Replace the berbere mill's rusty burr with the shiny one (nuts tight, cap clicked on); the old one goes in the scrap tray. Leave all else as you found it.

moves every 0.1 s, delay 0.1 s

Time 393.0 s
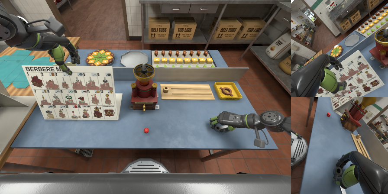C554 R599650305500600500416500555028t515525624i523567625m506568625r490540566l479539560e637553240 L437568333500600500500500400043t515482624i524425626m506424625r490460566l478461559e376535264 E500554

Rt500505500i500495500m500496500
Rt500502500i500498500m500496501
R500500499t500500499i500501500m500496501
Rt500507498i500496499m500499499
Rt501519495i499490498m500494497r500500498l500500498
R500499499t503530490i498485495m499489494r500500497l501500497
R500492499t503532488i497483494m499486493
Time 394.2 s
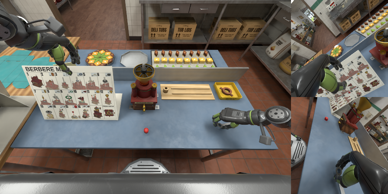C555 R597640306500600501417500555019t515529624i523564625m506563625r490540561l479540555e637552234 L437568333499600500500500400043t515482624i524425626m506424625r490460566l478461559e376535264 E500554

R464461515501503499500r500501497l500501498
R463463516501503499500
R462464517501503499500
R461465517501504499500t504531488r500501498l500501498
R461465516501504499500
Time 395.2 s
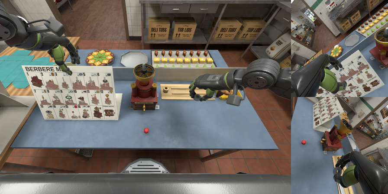C555 R558602324505600505424501565019t515529624i524563625m506563625r490543556l478542551e634547259 L437568333499600500500500400043t515482624i524425626m506424625r490460566l478461559e376535264 E500554

R460466517501505499500
R460467517502505499500
R460468517502504499500
R460468516502503499500e466477537
R460468516502503499500e463474533
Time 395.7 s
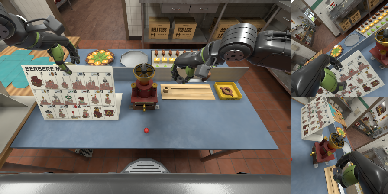C555 R537584334507600507430500571019t516529624i524563625m506563625r490543556l478542551e621537282 L437567333499600500500500400043t515482624i524425626m506424625r490460566l478461559e376535264 E500554

R460469517501504499500
R460470517501504499500
R459471517502503499500
R458475518502503499500
R460481517502502499500e455484518
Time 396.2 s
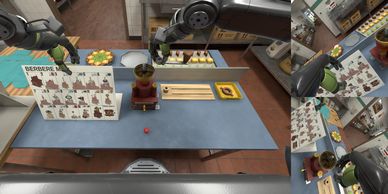C555 R515568344510599508435500576019t516529625i524563625m506563625r490543556l478542551e600525298 L437568333500600500500500400043t515482624i524425626m506424625r490460566l478461559e376535264 E500554

R473500511501501499500
R489516505
R499515501
R502505499
hold
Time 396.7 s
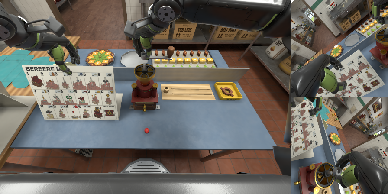C555 R503569350511599509436500577019t516529625i524563625m506563625r490543556l478542551e587523304 L437568333500600500500500400043t515482624i524425626m506424625r490460566l478461559e377535264 E500554

hold
hold
hold
R503499499
R504499499500501500500
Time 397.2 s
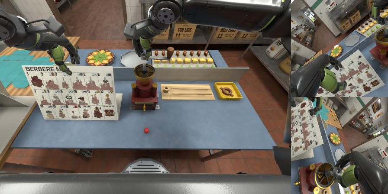C555 R502570350511599509436500577019t516529625i524563625m506563625r490543556l478542551e587523304 L437568333500600500500500400043t515482624i524425626m506424625r490460566l478461559e376535264 E500554

hold
hold
hold
R501503499497494503500
R501508500494488505500
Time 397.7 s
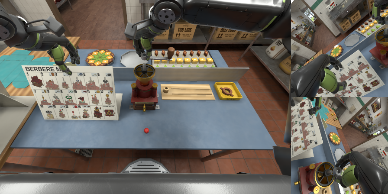C555 R503570350510599509436500577019t516529625i524563625m506563625r490543556l478542551e587523304 L437568333500600500500500400043t515482624i524425626m506424625r490460566l478461559e376535264 E500554

R502510501493486507500
R502508500494487507500
R501505500496492504500
hold
R500498498
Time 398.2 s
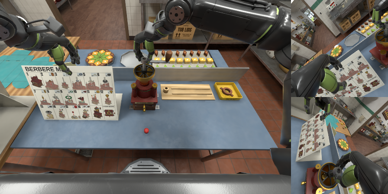C555 R502575350500600499422500562019t516529625i524563625m506563625r490543556l478542551e591533305 L437568333500600500500500400043t515482624i524425626m506424625r490460566l478461559e376535263 E500554

hold
hold
hold
hold
R502499499
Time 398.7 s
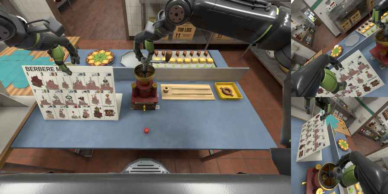C555 R503574350500600499422500563019t516529625i524563625m506563625r490543556l478542551e592533305 L437568333500600500500500400043t515482624i524425626m506424625r490460566l478461559e376535264 E500554

hold
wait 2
R501502498500499502500
R502505499500498504500
R502505499
R501502500
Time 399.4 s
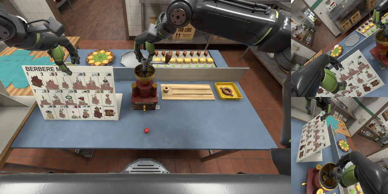C555 R503576350497600499421498561019t516529625i524563625m506563625r490543556l478542551e593535305 L437568333500600500500500400043t515482624i524425626m506424625r490460566l478461559e376535264 E500554

R500500499501499500500
hold
R501499498500500500500
R502500497500502500500
hold
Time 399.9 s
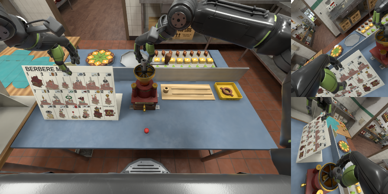C555 R502577350496600500420497561019t516529625i524563625m506563625r490543556l478542551e594536305 L437568333500600500500500400043t515482624i524425626m506424625r490460566l478461559e376535263 E500554

R502499498500502500500
R502499499500500500500
R502499500500497500500
Re499499500
R501499500
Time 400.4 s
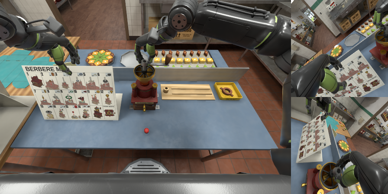C555 R503577350495600499421497561019t516529625i524563625m506563625r490543556l478542551e594536305 L437568333500600500500500400043t515482624i524425626m506424625r490460566l478461559e376535264 E500554

R500499499500501499500
R500500499500503499500
R500500499
R501501498500499500500
R501502498
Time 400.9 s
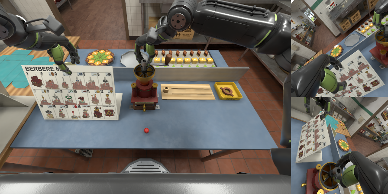C555 R503578350496600499422497563019t516529625i524563625m506563625r490543556l478542551e593535305 L437568333500600500500500400043t515482624i524425626m506424625r490460566l478461559e376535264 E500554

R502502498
hold
hold
Rt502531488i496482494
hold
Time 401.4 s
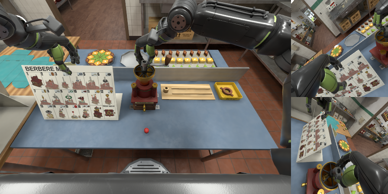C555 R503578350496600499421497561019t516529625i524563625m506563625r490543556l478542551e594535305 L437568333500600500500500400043t515482624i524425626m506424625r490460566l478461559e376535264 E500554

R501500499
hold
hold
hold
hold
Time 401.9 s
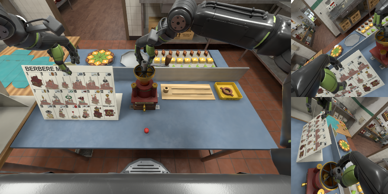C555 R503579350496600499421497561019t516529625i523564626m506563625r490543556l478542551e594535305 L437568333500600500500500400043t515482624i524425626m506424625r490460566l478461559e376535264 E500554

R501503499
R500506499
R501507499
R501507499
R501507499
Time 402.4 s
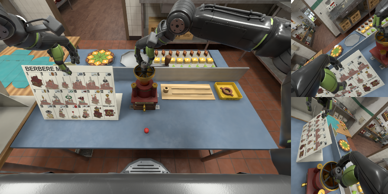C555 R502581350496600499421497561019t516529624i523564626m506563625r490543556l478542551e594536305 L437568333500600500500500400043t515482624i524425626m506424625r490460566l478461559e376535264 E500554

R501507499
R501505499
R501503499
hold
hold
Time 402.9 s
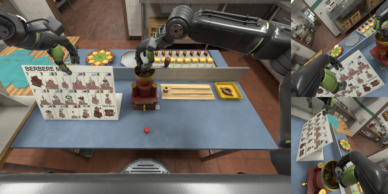C555 R502584350496600499421498561019t516529624i523564626m506563625r490543556l478542551e594538305 L437568333500600500500500400043t515482624i524425626m506424625r490460566l478461559e376535264 E500554

hold
R501501499
hold
Rt502528489i498484494m500488495
Rt501513497i499493498m500495498
Rt500499500i500501500m500501500
Rt500497500i500503500m500503500
Rt500496500i500504500m500504500
Rt500488499i500513499m500513500r500499502l500499501
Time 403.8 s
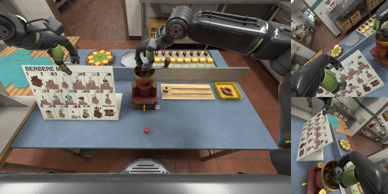C555 R503584350496600499421498561024t515526625i523566626m506565625r490543556l478542551e594538305 L437568333500600500500500400043t515482624i524425626m506424625r490460566l478461559e376535264 E500554

Rm500514500r500498506l501498505
Rt500492500i500508500m500509501r500499504l500499504
Rt500498500m500502500r500497505l500499503
Rr500498504l501498503
Rl501498503
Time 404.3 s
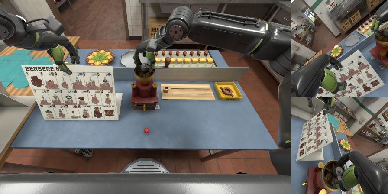C555 R502584350496600499421498561047t515515624i523578626m506578625r490540561l478540555e594538305 L437568333500600500500500400043t515482624i524425626m506424625r490460566l478461559e376535264 E500554

hold
Rr500500502l500500502
R501491498r500501502
R501480498
R501471499l501501501e498484498
R501468498
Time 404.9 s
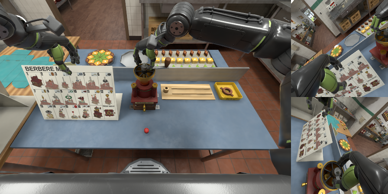C555 R503580350496600499421497561046t515516624i523577626m506577625r490540566l478538559e594537305 L437568333500600500500500400043t515482624i524425626m506424625r490460566l478461559e376535264 E500554

R501472488500501500500
R502479475500502500500
R503493464500503500500
R503510456500505500500
R503523454500506499500
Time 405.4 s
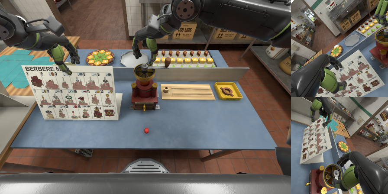C555 R503569341496600500423497563046t515516624i523577626m506577625r490540566l479539560e596529302 L437568333500600500500500400043t515482624i524425626m506424625r490460566l478461559e376535263 E500554

R503529455500506499500e507501496
R503533458499506499500e503503499
R502535461499506500500
R502539465499507500500
R503542468499507499500
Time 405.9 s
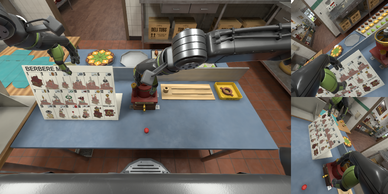C555 R504585318497600500431498572046t515516624i523577626m506577625r490540566l479539560e600531301 L437568333500600500500500400043t515482624i524425626m506424625r490460566l478461559e376535264 E500554

R503545473500507499500
R503547478500507499500
R502549482500507499500e485536511
R502550486500507499500e485538508 Le500501501
R502551490500506499500e488540504
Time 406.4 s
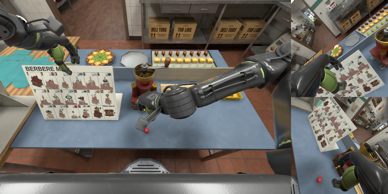C555 R505610305499600500441499581046t515516624i523577626m506577625r490540566l479539560e593548307 L437568333500600500500500400043t515482624i524425626m506424625r490460566l478461559e376535264 E500554

R502552493500505499500e490541500
R502549495501505499500e491540497
R502545497501504500500e494534495
R501530498500502500500
R501512499500501500500
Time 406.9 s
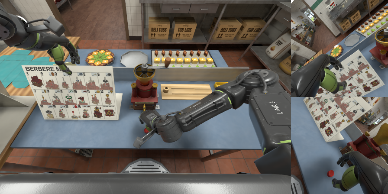C555 R505638301500600500450500586046t515516624i523577626m506577625r490540566l479539560e588569306 L437568333500600500500500400043t515482624i524425626m506424625r490460566l478461559e376535264 E500554

hold
hold
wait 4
R500499500
hold
hold
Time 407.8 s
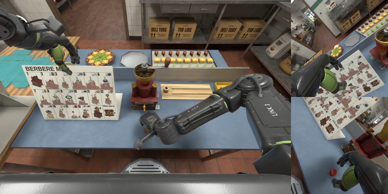C555 R505641302500600500450500587046t515516624i523577626m506577625r490540566l479539560e587571306 L437568333500600500500500400043t515482624i524425626m506424625r490460566l478461559e376535264 E500554

R501508499t500502500i501497499m500498500
R501517500t500505500i501494499m500496500
R501520500i500495500m500496500
R501517499t500504500i500496500m500496500
R501509498t500504500i500496500m500496500
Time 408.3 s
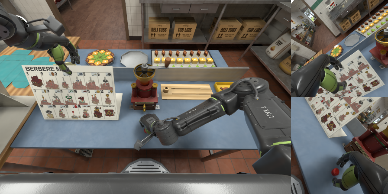C555 R505647302500600500450500587039t515519624i524573625m506574625r490540566l479539560e587575305 L437568333500600500500500400043t515482624i524425626m506424625r490460566l478461559e376535264 E500554

R501502499i500495500m500496500
Rt500503500m500496500e498498501
Rt499504500i500496500m500496500
Ri500496500m500496500
Rt500504500i500496500m500496500
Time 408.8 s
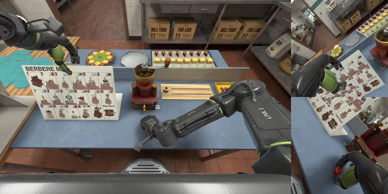C555 R505650302500600500450500587028t515524624i524567625m506568625r490540566l479539560e587576304 L437568333500600500500500400043t515482624i524425626m506424625r490460566l478461559e376535264 E500554

Rt500504500i500496500m500496500
Rt500504500i500495500m500496500
Rt500499500i499500500m500496500
Ri500501500m500495500
Rt501507498i499496499m500498499
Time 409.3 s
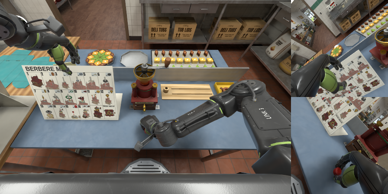C555 R505649302500600500451500587020t515527625i524563626m506562625r490540566l479539560e587576304 L437568333500600500500500400043t515482624i524425626m506424625r490460566l478461559e376535264 E500554

Rt502520494i499490497m500495497r500500497l500500498
R501498499t501519495
R501492499t501518495m500494497r500500497l501500497
R501483499t502520494i498489496m499492496r500500497l501501497
R500472500500501500500t503521493i498488496m499491496r500500497e500483506
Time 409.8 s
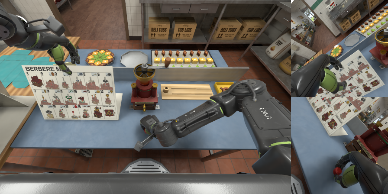C555 R505648302500600500450500587017t514530624i524562625m507561625r490540563l479539557e587575304 L437568333500600500500500400043t515482624i524425626m506424625r490460566l478461559e376535264 E500554

R501464501500502500500r500500497l500500498e500477507
R500455503500504500500t503522493i498487496r500500497l500500498e499474507
R500450505500506500500t503520494i498488496m500492497l500500498e498471507
R500447508500507500500t503523492i497486495m500491496r500501497l500501498e498467507
R500448512500508500500t504526490i497485494m500489495l500501498e497467505
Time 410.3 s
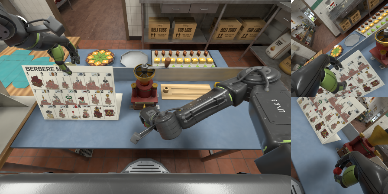C555 R505628304500600500456500590016t514530624i525562625m506561624r490540559l479540554e587563308 L437568333500600500500500400043t515482624i524425626m506424625r490460566l478461559e376535264 E500554

R499448515500509500500t504529489i496483494m500488495e497467504
R499449517500509500500r500501499l500501499e497467502 Le500502501
R499450519500509500500l500501499e497467500
R499451522500509500500t504525490i498484494m499489495r500501499 Le499499499
R500453524500509500500t503519493i498487495m499492496r499501499
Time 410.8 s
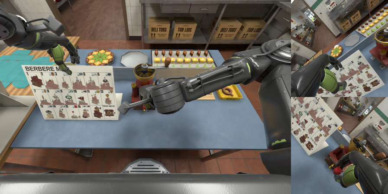C555 R505599313500600500471500596016t514531624i523562626m506561625r490542557l478541551e586544309 L437567333500600500500500400043t515482624i524425626m506424625r490460566l478461559e376536264 E500554

R500454528500510500500
R500457530500509500500r500501499
R499458533500509500500t504520493m500493497
R500461536500509500500
R500465538501508500500
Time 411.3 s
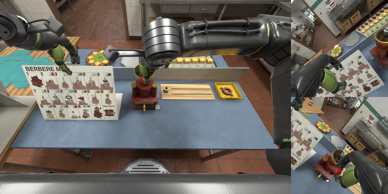C555 R504576329500600500488500599016t515530624i523562625m506560624r490543556l478542551e584532308 L437568333500600500500500400043t515482624i524425626m506424625r490460566l478461559e376535264 E500554

R500473542501507500500
R500484543501506500500t502522493i498486495e487494502
R500503529501504500500t502525491i498484494m500491496
R501520512t503527490i498483494m500490496
R501518502t504529489i498482493m500489495
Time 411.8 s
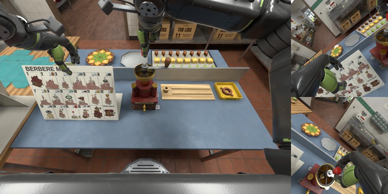C555 R503566349501600499500501600016t515530624i523562625m506561624r490543556l478542551e578528309 L437568333500600500500500400043t515482624i524425626m506424625r490460566l478461559e376535264 E500554

R502506499t503521493i498486495m500492497
Rt503519494i497487495m500493497
hold
hold
R501499499
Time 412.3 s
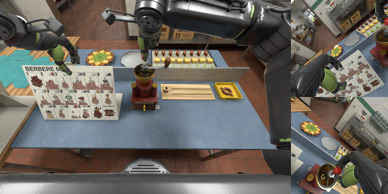C555 R503571350500600500500500600016t514530624i524562625m506561625r490543556l478542551e578530310 L437568333500600500500500400043t515482624i524425626m506424625r490460566l478461559e376535264 E500554

R501501499
R501504498
R501507498
R501508499
R501508499
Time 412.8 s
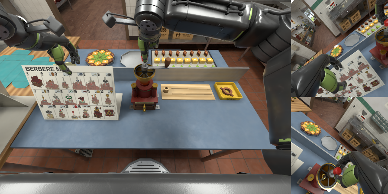C555 R503572350500600500500500600016t514530624i523562625m506561624r490543556l478542551e579531310 L437568333500600500500500400043t515482624i524425626m506424625r490460566l478461559e376535264 E500554

R501508499
R501507499
R501505499
R501505499
R501505498
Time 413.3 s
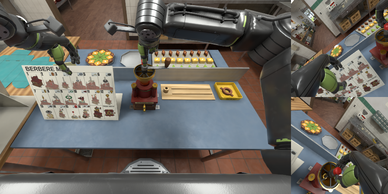C555 R503577350500600500500500600016t514530624i523562625m506561624r490543556l478542551e579534310 L437568333500600500500500400043t515482624i524425626m506424625r490460566l478461559e376535264 E500554

R501505498
R501505499
R501505499
R501505499t504521493
R501506499t505524492i498486495m499492497
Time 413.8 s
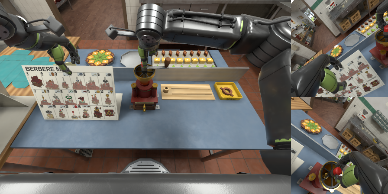C555 R503580350500600500500500600016t514530624i523562625m506561624r490543556l478542551e579535311 L437568333500600500500500400043t515482624i524425626m506424625r490460566l478461559e376535264 E500554

Rt505526490i498484494m499491496
Rt505529489i497483494m499489496
hold
R502505498
R502505498
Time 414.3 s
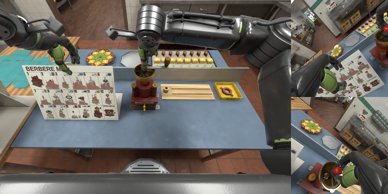C555 R503580351500600501500499600016t514530624i523562625m505560624r490543556l478542551e579536311 L437568333500600500500500400043t515482624i524425626m506424625r490460566l478461559e376535264 E500554

hold
hold
hold
R502501498
R502498498
R501496499i498482493
